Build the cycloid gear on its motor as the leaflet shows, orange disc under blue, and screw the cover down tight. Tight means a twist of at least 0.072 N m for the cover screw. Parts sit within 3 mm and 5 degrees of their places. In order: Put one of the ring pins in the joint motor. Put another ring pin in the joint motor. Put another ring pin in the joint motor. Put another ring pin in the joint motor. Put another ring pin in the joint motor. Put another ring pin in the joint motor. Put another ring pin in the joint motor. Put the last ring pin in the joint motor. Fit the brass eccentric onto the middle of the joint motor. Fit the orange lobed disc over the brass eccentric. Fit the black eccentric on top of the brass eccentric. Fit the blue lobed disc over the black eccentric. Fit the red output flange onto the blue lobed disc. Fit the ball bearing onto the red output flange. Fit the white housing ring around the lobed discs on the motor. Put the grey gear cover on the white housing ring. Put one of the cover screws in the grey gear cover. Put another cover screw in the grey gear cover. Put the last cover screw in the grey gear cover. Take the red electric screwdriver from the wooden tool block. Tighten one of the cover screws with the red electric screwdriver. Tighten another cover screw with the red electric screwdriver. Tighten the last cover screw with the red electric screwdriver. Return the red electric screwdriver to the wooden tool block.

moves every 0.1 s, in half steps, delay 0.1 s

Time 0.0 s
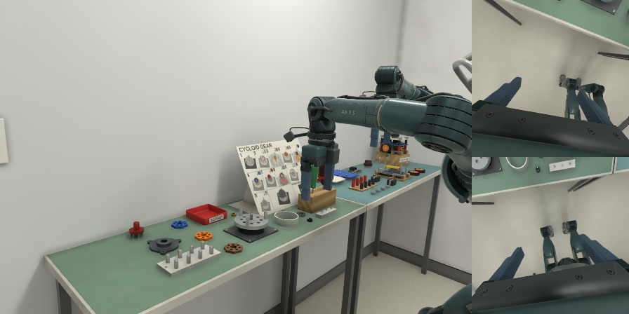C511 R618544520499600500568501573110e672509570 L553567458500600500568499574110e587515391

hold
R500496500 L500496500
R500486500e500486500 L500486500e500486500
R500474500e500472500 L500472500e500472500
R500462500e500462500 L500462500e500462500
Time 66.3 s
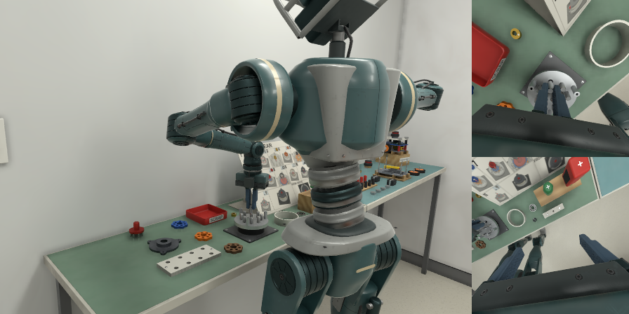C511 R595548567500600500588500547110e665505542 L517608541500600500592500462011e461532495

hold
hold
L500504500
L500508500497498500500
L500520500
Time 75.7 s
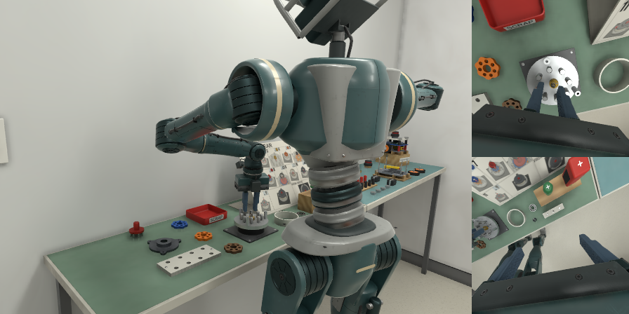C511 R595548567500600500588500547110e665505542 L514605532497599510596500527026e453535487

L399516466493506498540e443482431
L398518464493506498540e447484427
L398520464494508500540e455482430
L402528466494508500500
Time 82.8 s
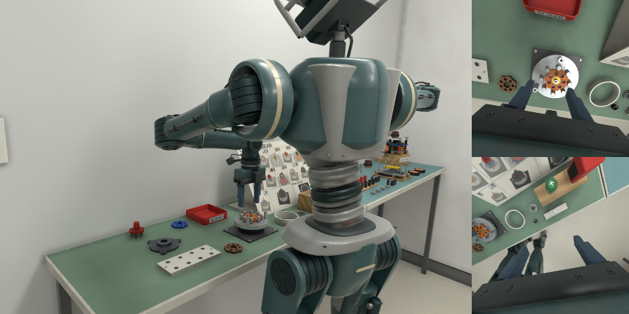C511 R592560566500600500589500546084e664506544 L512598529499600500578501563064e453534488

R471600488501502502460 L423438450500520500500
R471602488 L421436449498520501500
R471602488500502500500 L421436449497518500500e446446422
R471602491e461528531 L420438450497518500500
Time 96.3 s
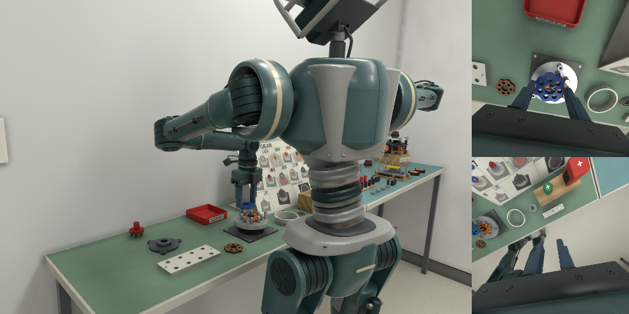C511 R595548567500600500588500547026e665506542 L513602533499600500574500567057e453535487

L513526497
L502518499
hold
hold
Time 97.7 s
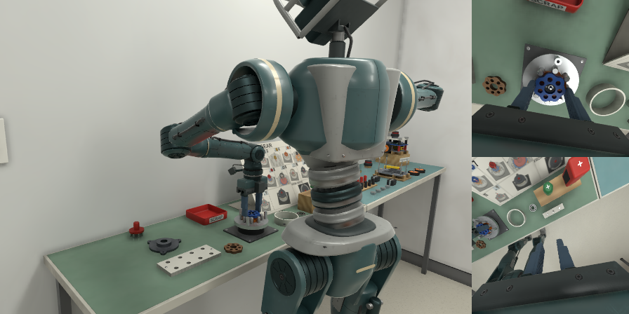C511 R595548567500600500588500547026e665506542 L516609532500600500574500568057e457540488

L500500500498500501506
hold
L499502498
hold
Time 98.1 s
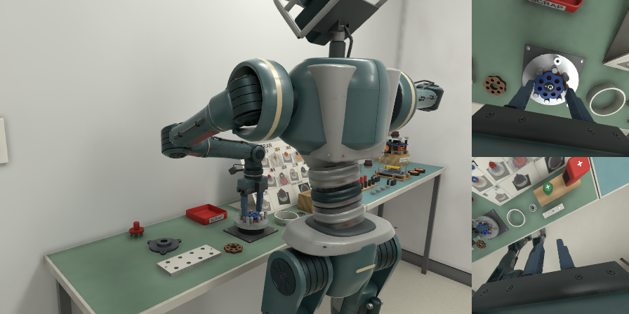C511 R595548567500600500588500547026e665506542 L517609532499600499574501568063e457540489

hold
hold
hold
L498476501500498500500e494482505
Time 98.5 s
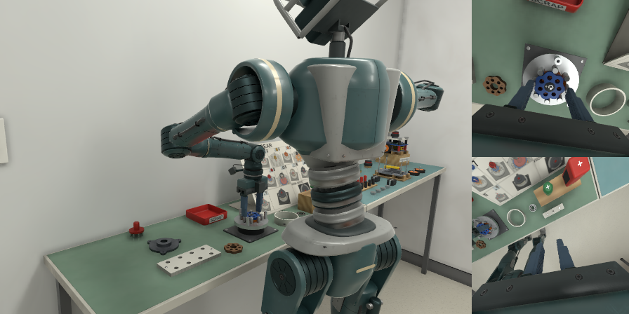C511 R595548567500600500588500547026e665506542 L517609532500600499574501568064e457540489

L491454502
L457462508500498500500
L420488511500496500487
L398508514
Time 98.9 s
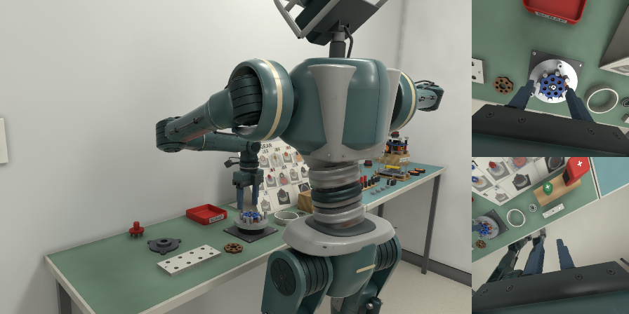C511 R595548567500600500588500547026e665506542 L510603533500600499573501569063e454536488

L394520515500498500500
L394524515500496500500
L393524514e473490465
L393524514501496502500e477490470
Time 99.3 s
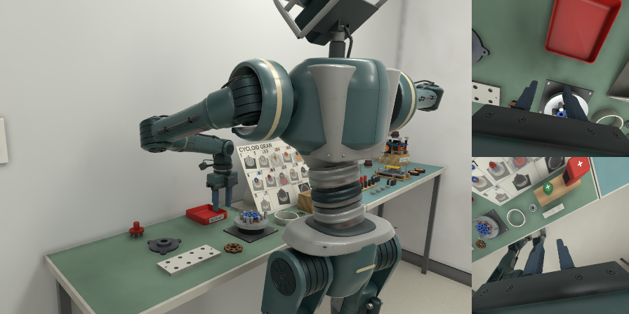C511 R595548567500600500588500547026e665505542 L485607537500600500571500571050e444533477

L391524515e483494478
L394524515500496500500
L396524514
L407522512501498502500
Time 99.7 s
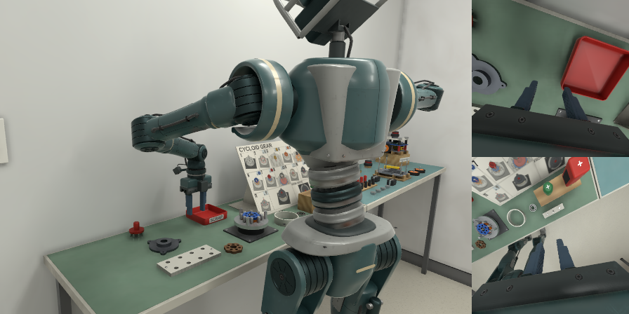C511 R595548567500600500588500547026e665506542 L465612540500600500569500573050e441533473

L421516510500498503500
L446510507
L470506505500498500500
L487504503
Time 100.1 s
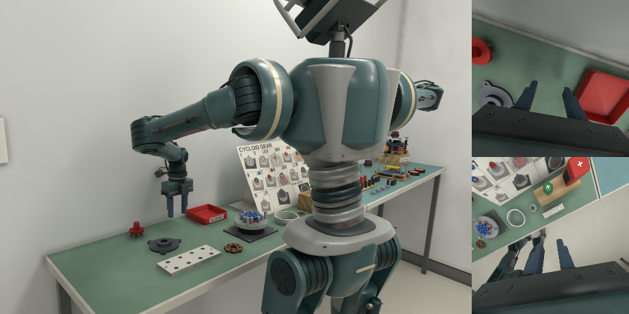C511 R595548567500600500588500547026e665506542 L450615542500600500568500573050e441534472

hold
L500500500
hold
hold
L483496486500500500484
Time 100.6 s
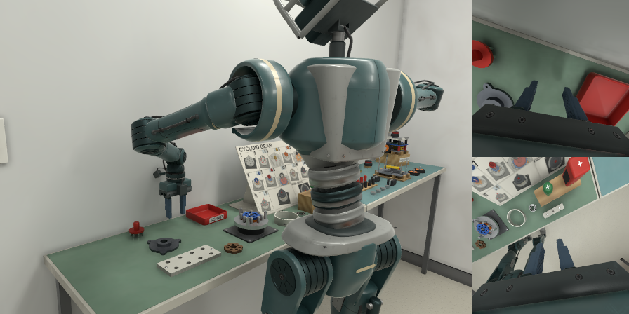C511 R595548567500600500588500547026e665506542 L449616542500600500568500574050e442534472

L462490472
L443486459
L433482450e471476448
L426480442
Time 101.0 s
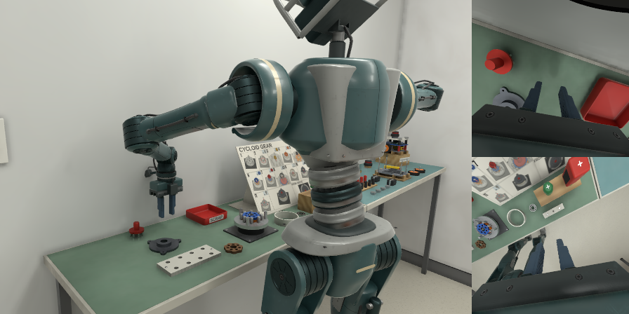C511 R595548567500600500588500547026e665506542 L438613534500600500567500574034e437531464

L422480440
L423482442
L431490448
L456510467
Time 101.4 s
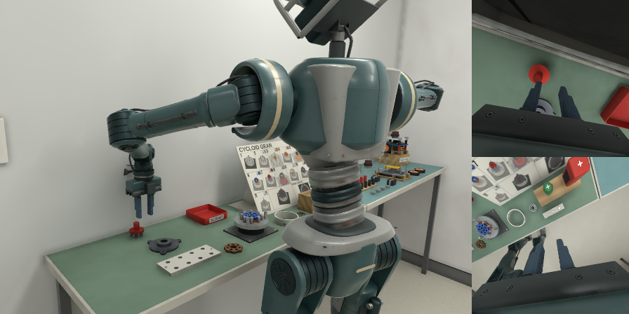C511 R595548567500600500588500547026e665505542 L422609522500600500568500574034e432528452

L481528484
L496538495
L499538498
L500530500
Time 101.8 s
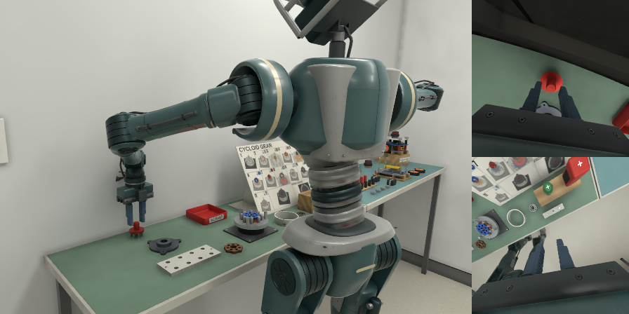C511 R595548567500600500588500547026e665505542 L419615520500600500568500574034e433530452

L500522500
L500512500
hold
L500500500
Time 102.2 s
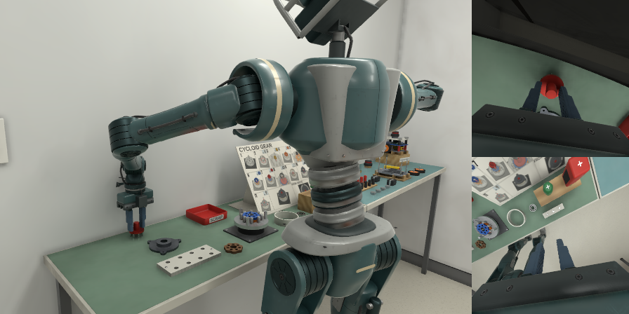C511 R595548567500600500588500547026e665505542 L419619520500600500568500574034e434532453

L500500500500500500466
hold
hold
hold
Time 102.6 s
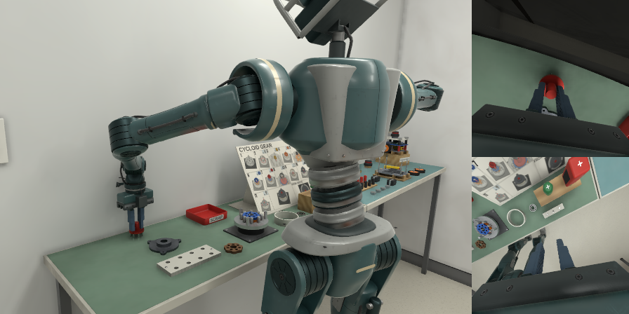C511 R595548567500600500588500547026e665505542 L419619520500600500568500574019e434532453

hold
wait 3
L500476500e493482495
L507454502
L538448507
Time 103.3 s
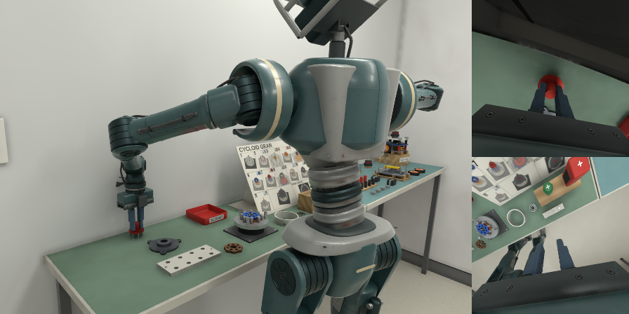C511 R595548567500600500588500547026e665506542 L419618520500600500568500574018e433531453

L574458510
L597470514
L605476518
L608480515e503496519
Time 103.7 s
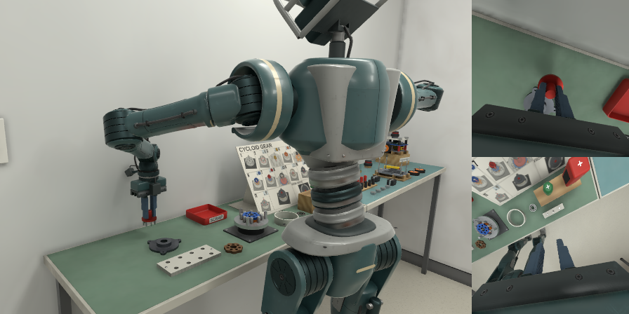C511 R595548567500600500588500547026e665506542 L433608522500600500568500574018e432527451

L608480515e505496527
L608482515e509502532
L607480516e511506538
L607480513e515508542
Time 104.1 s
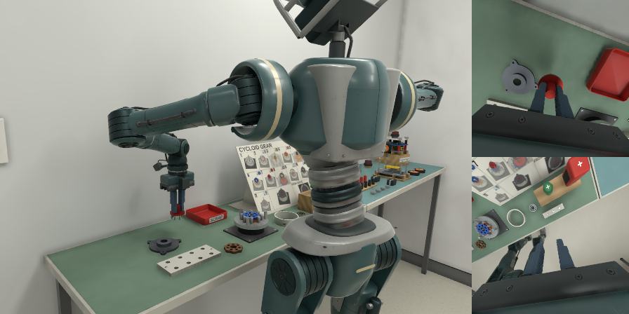C511 R595548567500600500588500547026e665505542 L456604525499600500568500574018e433527456

L607480513e519508550
L608482515500500497500e523508554
L608482515
L608480515
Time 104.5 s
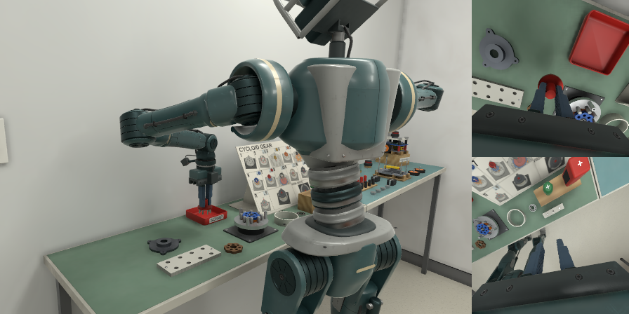C511 R595548567500600500588500547026e665506542 L479600527500600500568500574018e437529467

L608480515
L608480515
L604482513502502499500e553508565
L587500512e549508553
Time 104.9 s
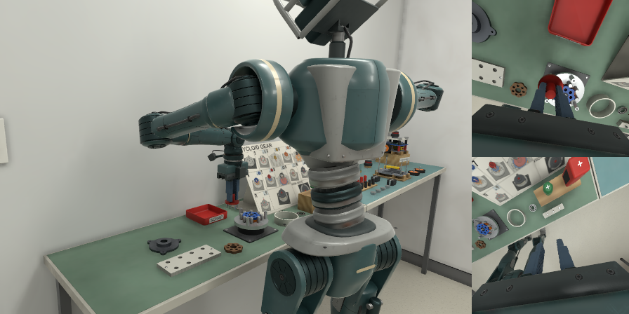C511 R595548567500600500588500547026e665506542 L502596531500600500568500574018e446532481

R500500500 L565518508
L535528504
L511528501
L500518500
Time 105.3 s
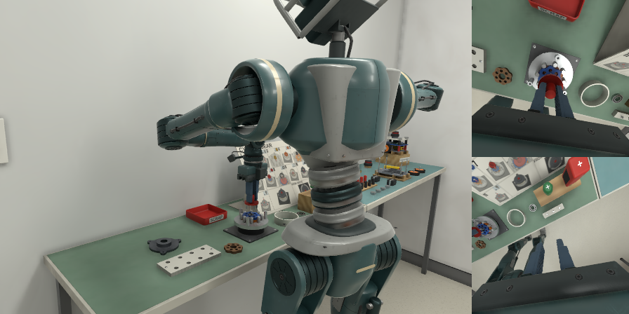C511 R595548567500600500588500547026e665506542 L517598532500600500568500573018e455535489

hold
hold
hold
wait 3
L500506500
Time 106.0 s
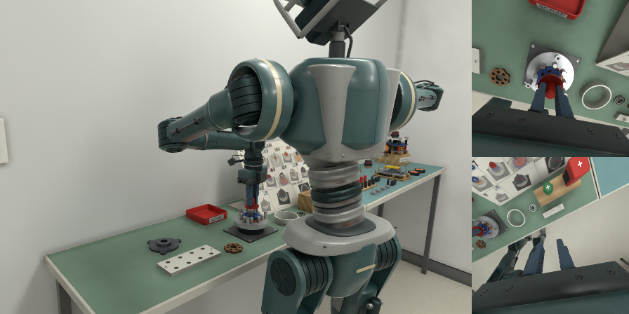C511 R595548567500600500588500547026e665506542 L517601532501600500568499573018e455536489

L499514498
L499522498
L500524500
L500526500
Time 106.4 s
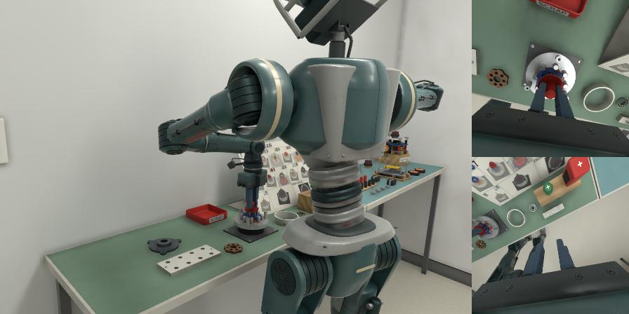C511 R595548567500600500588500547026e665506542 L517604532501600500568499573018e456537489

L500524500
L500514500
hold
hold
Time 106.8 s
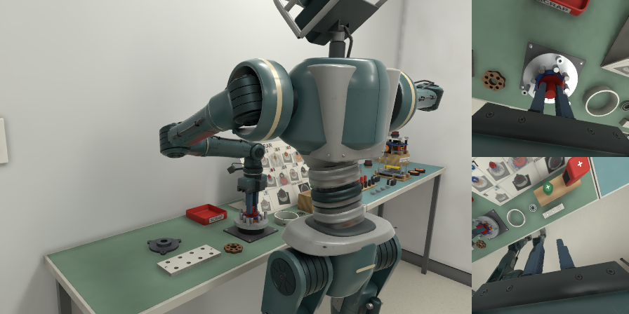C511 R595548567500600500588500547026e665505542 L517608532501600500568499573018e457540488

R491524502500512500529 L500502500498500501514
R481550506500524500500e488500510 L500500500498500501507
R472574508500536500500 L500480500
R467590510500544500500 L499458498
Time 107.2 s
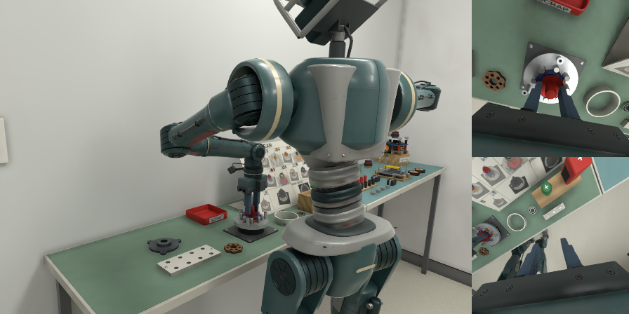C511 R592555568500600500593500536046e664506544 L517608532500600500568500573028e457540489

R463600509500548500500 L493442498502504499500
R461602510500550500500 L484436490499510498500e475462495
R461602510500552500500 L459438474499516498500e458458476
R461602510501552502500 L436442460500520500500e443458452
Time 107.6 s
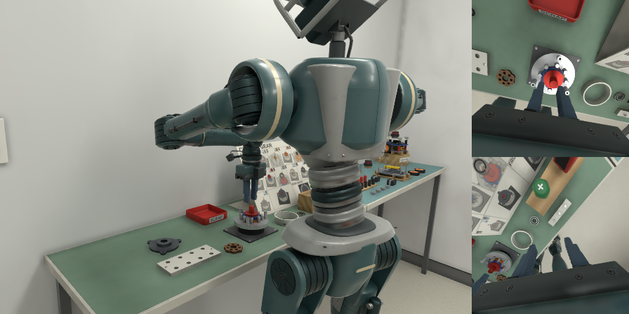C511 R584577570501600499600499501055e657510550 L514595531501600500572500569025e453534488

R458604510501550502500 L427444452500522500500e438458437
R461604510501550502500 L424444452498522501500
R462604511501552502500 L423446450498522501500
R462602511501550502500 L423446450500520500500
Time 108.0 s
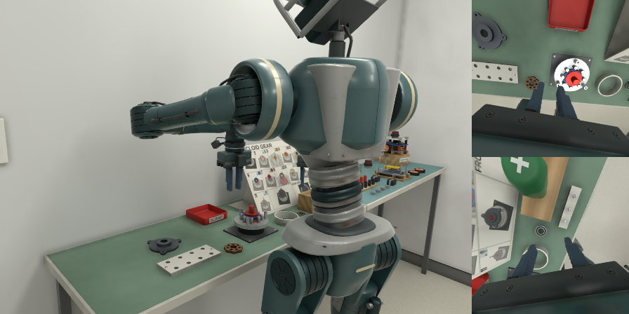C511 R576600572500600499593499463055e646517557 L498583520500600500582500557025e441525476

R464590510500546500500 L423446450500520500500
R470576508500538500500e452536512 L421444452498522501500
R480552507501526502500 L424446452497522500500
R488532505503516500500 L423446450497520500500
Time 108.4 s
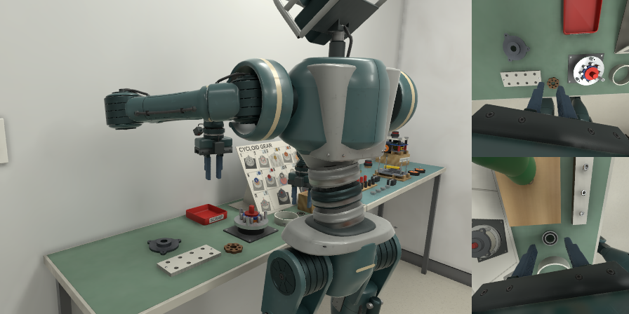C511 R569618574500600499577499436055e635527561 L481571510500600501590500543025e431517456

R494514502 L421444449498520501500
R497504500500502500500 L423446450500520500500
L424448452500520500500
L425448453498520501500
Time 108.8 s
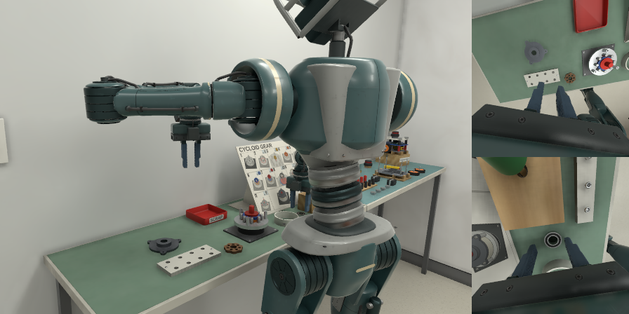C511 R568621574500600500574499432055e632530561 L465559499501600500596499529025e428511435

L432452458498518501500
L444462466498516501500
L462474477498512501500
L477484486500506500500
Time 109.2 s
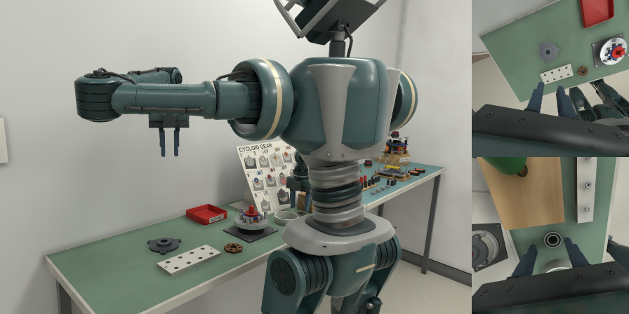C511 R568621574500600500574500433055e632530561 L452550490500600500599500516025e430508420

L489492494
hold
hold
hold
R506512498
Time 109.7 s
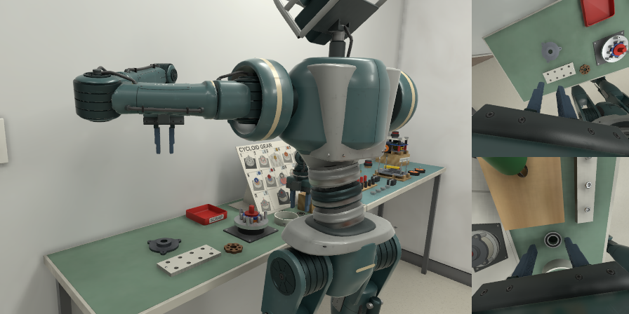C511 R568621574500600500574500433055e632530561 L449548489500600500599500514025e431507417

R510526494
R509528495
R503522497
hold
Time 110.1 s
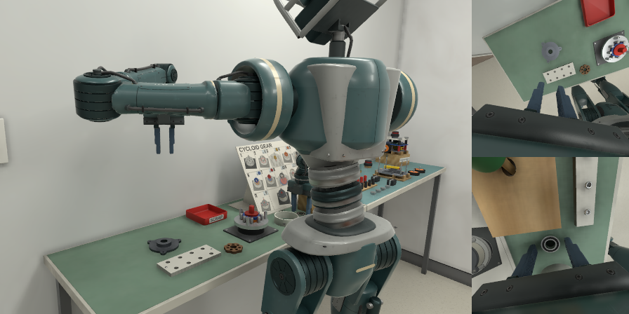C511 R569625574500600500574499432055e632531561 L450548489500600500599500514025e431507417

R500504500
hold
R500500500500500500460
R500500500500500500460
R500500500500500500460
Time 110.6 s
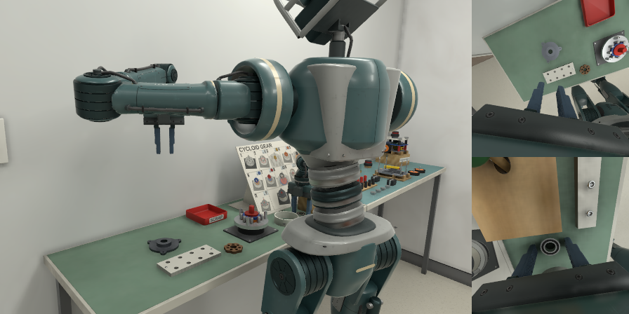C511 R569626574500600500574499433055e632532561 L450548489500600500599500514025e431507418

R500500500500500500460
R500500500500500500463
hold
hold
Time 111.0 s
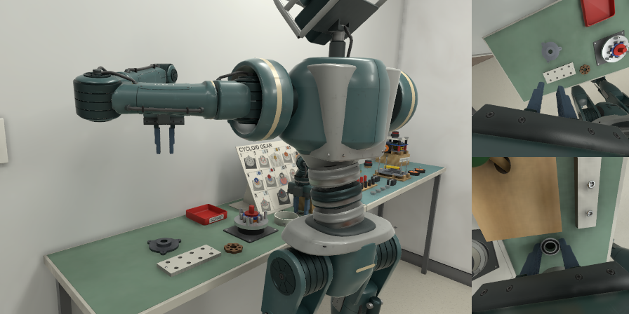C511 R569626574500600500574499433035e632532561 L450548489500600500599500514025e431507418

hold
R500478500
R495456497
R472448480
R448452461500498500500
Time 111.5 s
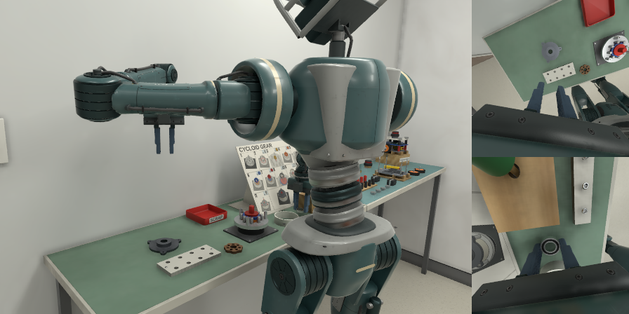C511 R568620573500600500574500433035e633530561 L450548489500600500599500514025e431507418

R433458450
R425462444500498500500
R422464440
R422464440500498500500e428498515
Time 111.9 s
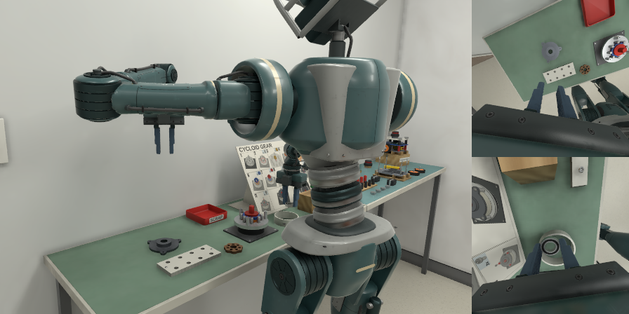C511 R553611562500600500575500434035e625529563 L450548489500600500599500514025e431507418

R423466442
R423466442500498500500
R423466442
R423466442498498501500
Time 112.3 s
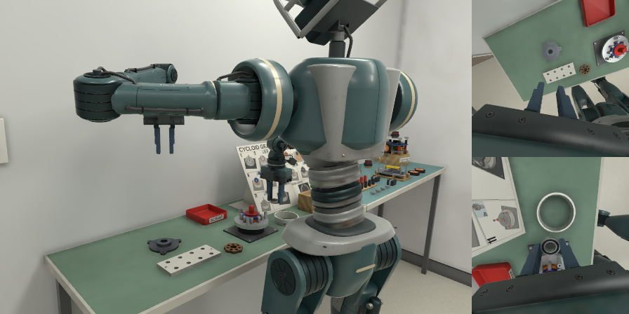C511 R537604549500600500576500434035e609530566 L450548489500600500599500514025e431507418

R423464442
R426468445500498500500
R438486453
R453506464500498500500
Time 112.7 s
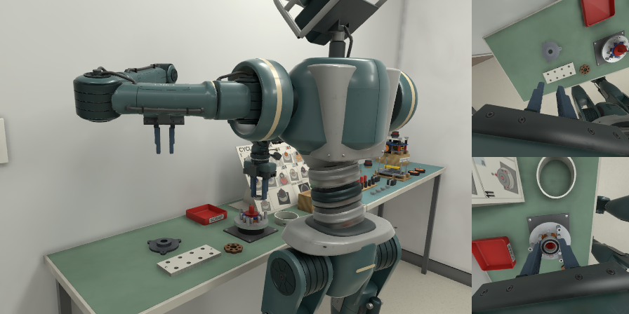C511 R520597537500600500576500435035e591530564 L449548489500600500599500514025e431507418

R475520480
R492524494
R500516500
hold
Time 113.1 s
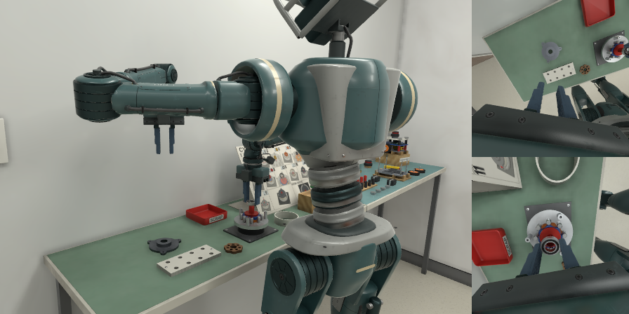C511 R516601533500600500577499436035e584532561 L450548489500600500599500514025e431507418

hold
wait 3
R500504503500502500500
R498512501
R500520500
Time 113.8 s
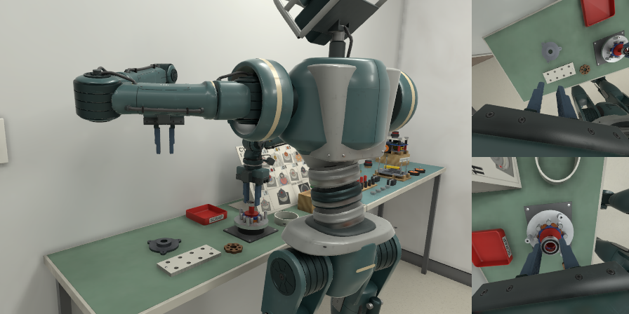C511 R516602533500600500576500435035e584532561 L450548489500600500599500514025e431507418

R500522500
R500524500
R500524500
R500522500
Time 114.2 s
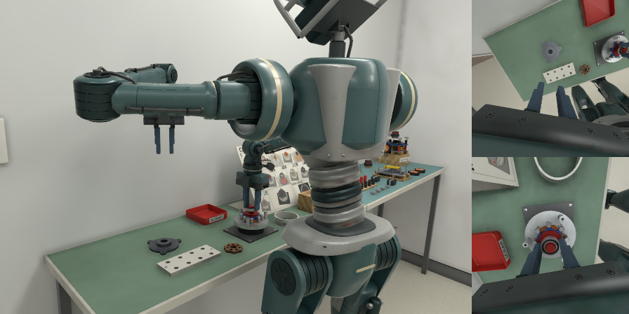C511 R516607533500600500576499435035e584535560 L450548489500600500599500514025e431507418

R500512500
hold
hold
R500502500500500500514
R500502500500500500507
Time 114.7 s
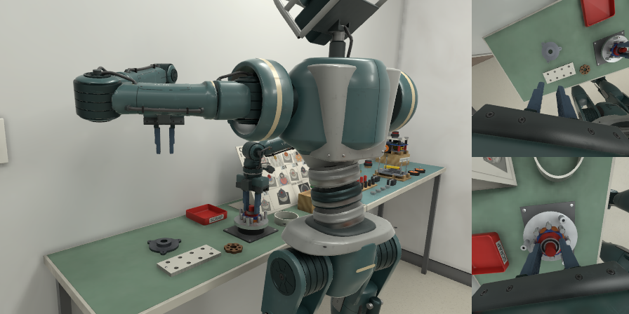C511 R516609533500600500576500435035e584536560 L450548489500600500599500514025e431507418

hold
hold
R499488498
R500468500
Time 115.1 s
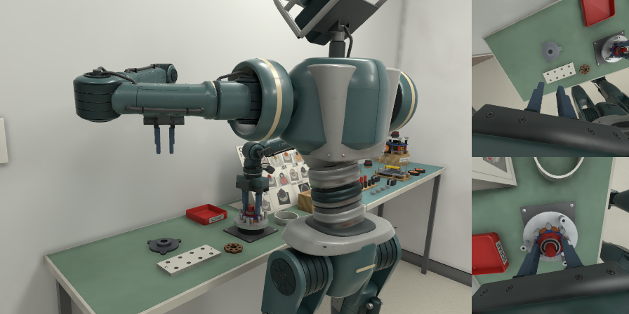C511 R516609533500600500576500435042e584536560 L450548489500600500599500514025e431507418

R503452503
R509448508
R530468519500502500500
R557504538
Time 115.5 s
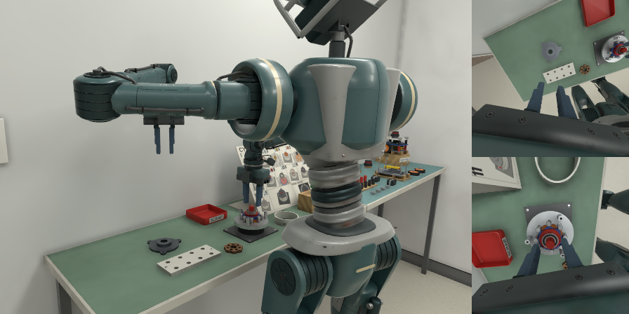C511 R516600534500600500576500435042e585532562 L450548489500600500599500514025e431507418

R574532549500502500540
R579544551500502500540
R579546551500502500540
R576544551500502500540
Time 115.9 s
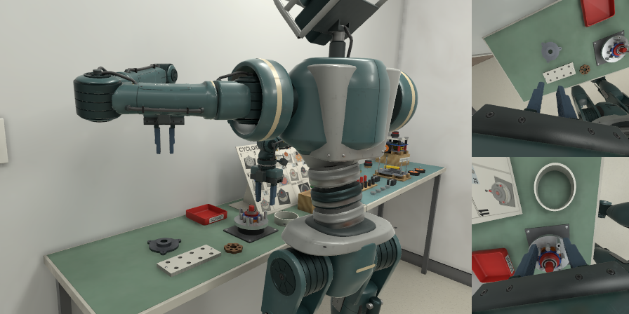C511 R533606545500600500575500434059e605532565 L450548489500600500599500514025e431507418

R570542548499504498540
R561536540499502498538
R545526530
R530516519
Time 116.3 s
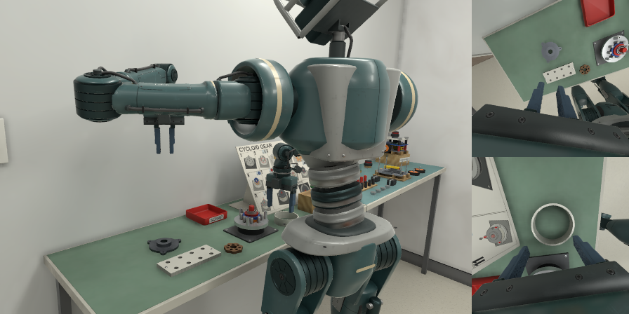C511 R547614554500600499574499433095e618533564 L450548489500600500599500514025e431507418

R516508510
R507504505
R501502502500502500500
hold
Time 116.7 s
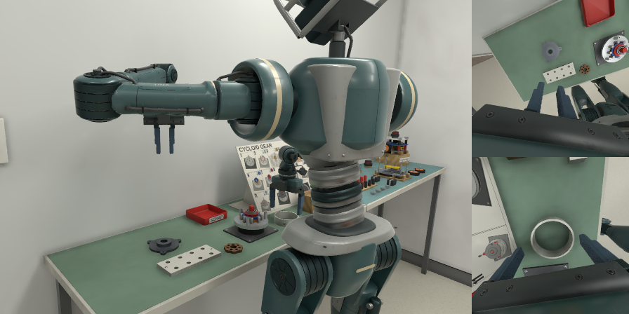C511 R550616556500600499574499433110e620533564 L450548489500600500599500514025e431507418

hold
R503510497501488502500
R507522496501476502500e496500501
R507528496500480500500
